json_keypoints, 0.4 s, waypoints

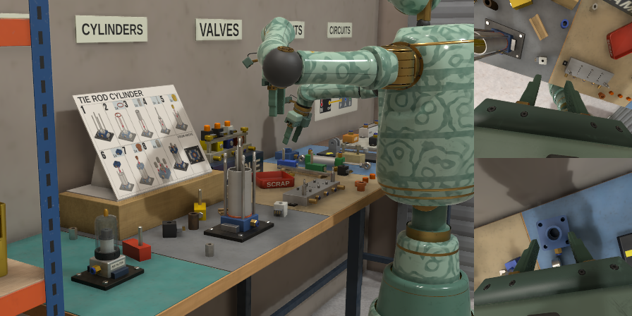R 656 -383 85, 37 -3 -93, -10 -99 0, 55. L 366 263 285, 0 -1 -100, 12 -99 1, 44. Base. Camera -485 1822 506, 52 -83 -20, -85 -53 0
{"right": {"points": [612.0, -378.9, 196.3, 660.1, -345.5, 85.0, 652.4, -420.6, 84.7]}, "left": {"points": [365.6, 264.2, 404.9, 369.7, 231.7, 285.1, 362.2, 295.2, 284.7]}, "base": [0.0, 0.0, 0.000]}

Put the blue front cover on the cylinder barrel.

{"right": {"points": [626.0, -381.5, 162.8, 674.8, -349.5, 51.9, 668.1, -421.6, 51.8]}, "left": {"points": [365.5, 264.2, 404.9, 369.6, 231.7, 285.1, 362.0, 295.2, 284.7]}, "base": [-0.1, 0.1, 0.000]}
